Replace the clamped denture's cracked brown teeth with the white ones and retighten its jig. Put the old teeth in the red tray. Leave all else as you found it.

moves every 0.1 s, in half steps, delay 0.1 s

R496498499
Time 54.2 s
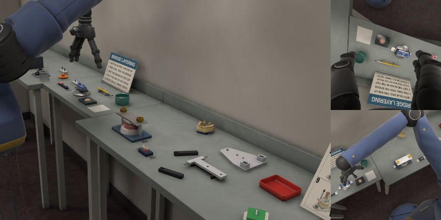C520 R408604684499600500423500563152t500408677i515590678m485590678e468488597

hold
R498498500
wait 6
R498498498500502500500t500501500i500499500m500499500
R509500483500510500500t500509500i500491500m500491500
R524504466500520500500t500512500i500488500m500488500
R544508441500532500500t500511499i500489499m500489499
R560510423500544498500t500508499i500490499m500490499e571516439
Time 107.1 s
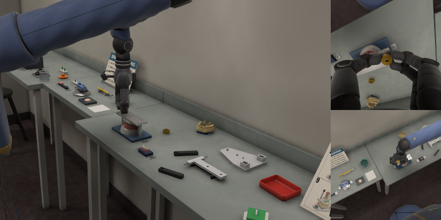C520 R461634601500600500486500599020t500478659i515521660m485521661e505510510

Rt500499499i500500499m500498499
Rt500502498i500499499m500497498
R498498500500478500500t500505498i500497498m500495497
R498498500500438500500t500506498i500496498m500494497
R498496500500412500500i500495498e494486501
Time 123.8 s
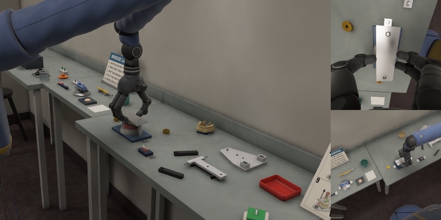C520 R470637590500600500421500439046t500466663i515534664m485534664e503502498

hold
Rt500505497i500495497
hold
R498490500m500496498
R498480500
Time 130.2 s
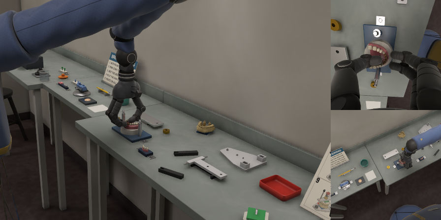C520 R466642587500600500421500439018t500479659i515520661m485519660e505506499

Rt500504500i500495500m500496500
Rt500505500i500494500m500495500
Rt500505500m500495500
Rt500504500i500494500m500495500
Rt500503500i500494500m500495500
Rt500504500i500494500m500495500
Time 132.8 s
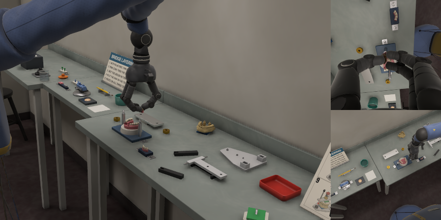C520 R483623575500600501408500461002t500486659i515510660m485510660e501498474

R590498432498532498500e497524420
R592498432498532498500e495522422
R591496430498532498500e495528430
R590496432498532498500e494526436
R590498432498532498500e493522444
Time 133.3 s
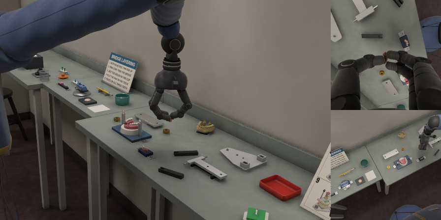C520 R509623555499600501400499491002t500486659i515510660m485510660e499504452

R592496432498530498500e492522450
R593496430498532498500e493522456
R590498432498532498500e494522463
R592498432498532498500e495520467
R593496430498532498500e498520475
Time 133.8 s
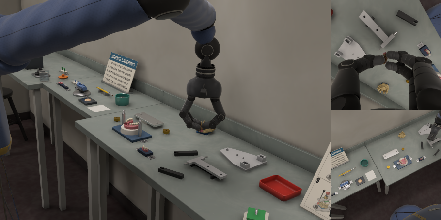C520 R535623536499600501402499522002t500486659i515510660m485510660e497510437

R592496432498532498500e499518482
R593498430498532498500e502518488
R590496432498532498500e503514494
R592496434499532496500e506514501
R592496432497532495500e511516510
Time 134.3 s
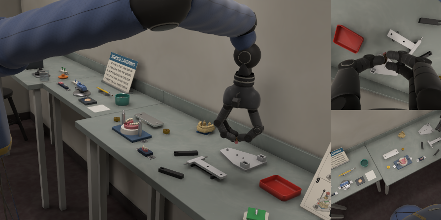C520 R561623516498600501414498550002t500486659i515510660m485510660e496514432

R590498434498532498500e513516516
R583508441498530498500e515518521
R569524449498526498500e518524523
R544538469499520496500e517528517
R520546487499516496500
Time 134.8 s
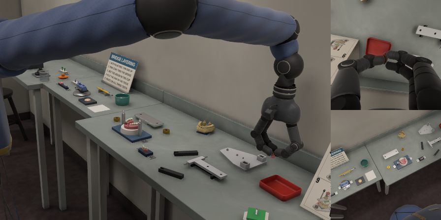C520 R585626498498600501432498573002t500486659i515510660m485510660e499518435

R504534499
R498518502
R498504502
hold
hold
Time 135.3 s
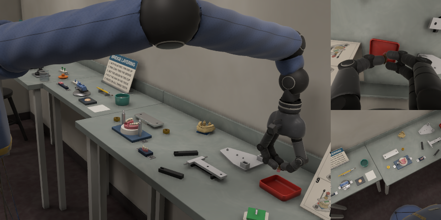C520 R588635496500600500437500578002t500486659i515510660m485510660e500523435

R500512500
R503530496
R503548494
R503554496
R500544500e513540506
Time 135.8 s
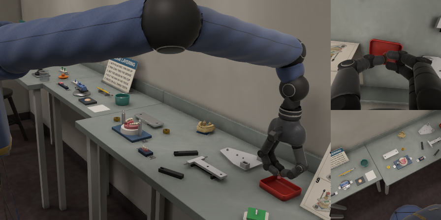C520 R589641495500600500437500578002t500486659i515510660m485510660e501526435

R498526502e512538504
R496514499t500506496m500498499
R496508499
R498502500
Rt500504497i500496498
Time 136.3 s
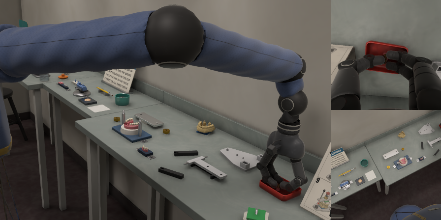C520 R589650495500600500437500578002t500486659i515510660m485510660e503532435

Rt500501499i500499499m500499500
Rt500499500i500501500m500501500
R496494501t500498500i500502500m500502500
Rt500496500i500504500m500504500
Rt500495500i500505500m500505500
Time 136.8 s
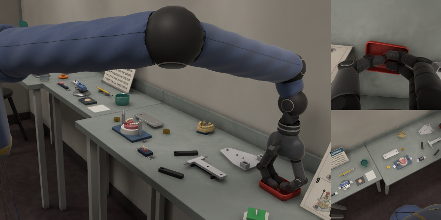C520 R589650495500600500437500578003t500485659i515511660m485511660e503532435

R498496500i500506500m500506500
Ri500504500m500506501
Rm500506501
Rt500498501
Rm500504501
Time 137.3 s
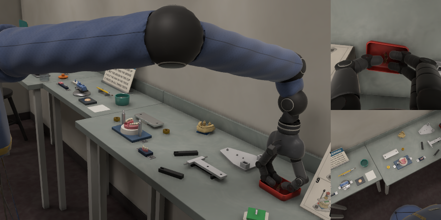C520 R590650495500600500437500578014t500481658i515517660m485517659e503532435

R496496499
R496492499
Rm500502501
R498494502t500501500m500499501
Rm500498500
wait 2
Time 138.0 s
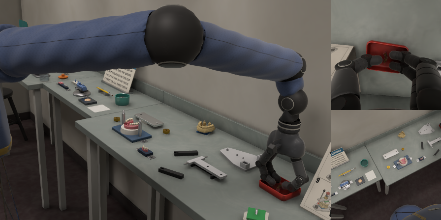C520 R590649495500600500437500578015t500481659i515517660m485519661e503532435

hold
R496496499
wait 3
R498482500
R498468500t500498500i500502500m500501500
R496452501500498500500
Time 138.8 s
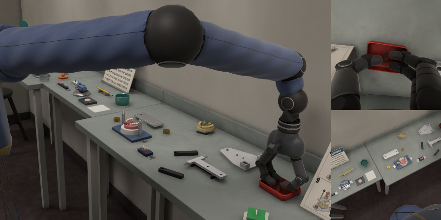C520 R590648495500600500437500578015t500481659i515517660m485518660e502531434

R493440503500492500500
R487420506500482500500e495466507
R476408512500472500500e491456505
R451422524498466502500
R427446536498466502500
